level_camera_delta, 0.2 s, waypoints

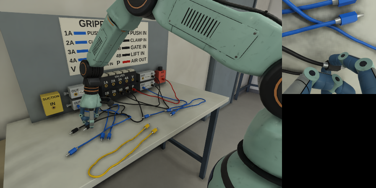R -231 377 567, -11 98 -14, -63 -17 -75, 21, tips 0 28 101, 10 3 143, -16 3 146. Base. Camera 413, 0 37 93, 100 1 0

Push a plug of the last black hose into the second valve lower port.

R500500500500500500484t500500501i485497491m520497488 B500500500
